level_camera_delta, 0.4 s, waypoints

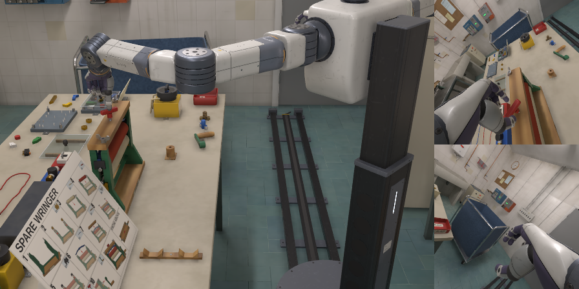R 363 548 2167, -30 87 39, -53 -50 69, 52, tips 15 13 124, 24 80 125, 7 80 125, -10 40 66, -22 39 59. L -343 570 1420, 1 100 -1, 30 -1 -95, 20, tips 15 -22 124, 16 -71 126, 6 -43 75, -10 -40 66, -22 -39 60. Base. Camera 882, -1 45 89, 100 2 0

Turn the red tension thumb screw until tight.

R500501501500500500500t500500500i500501500m500500500r500500500l500500500 L500499502501419501499t500500500i500500500m500500500l501500500 B500500500
